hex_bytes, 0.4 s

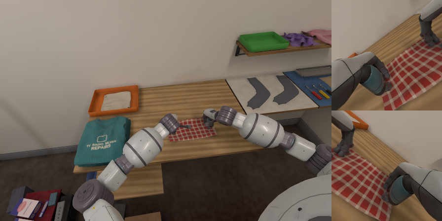R 214 854 709, 0 100 8, -23 -7 97, 14, tips 22 41 154, 30 75 155, 6 75 154. L -6 855 679, 0 100 6, 4 6 -100, 14, tips 22 -41 153, 30 -75 154, 6 -75 154. Base. Camera 1660, -5 71 71, 100 6 0

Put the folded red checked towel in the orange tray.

8017FC82F800800800E128008008008008008008008008008027FD824800800800E2E800800800800800800800800800800800800
